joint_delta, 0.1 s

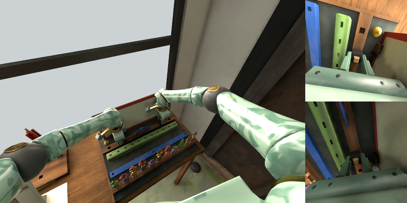R joints 73 20 -111 48 -104 68 -90, 541 -225 59, -1 0 -100, 98 20 -1, 29. L joints 63 7 -93 56 92 -83 -1, 485 49 57, 0 0 -100, 98 20 0, 29. Torso joints 487. Base. Camera 105 -26 689, 69 -22 -69, -31 -95 0

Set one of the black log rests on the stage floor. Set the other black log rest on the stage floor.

R536523492571487519541471 L525522506556524462539471 B500500500
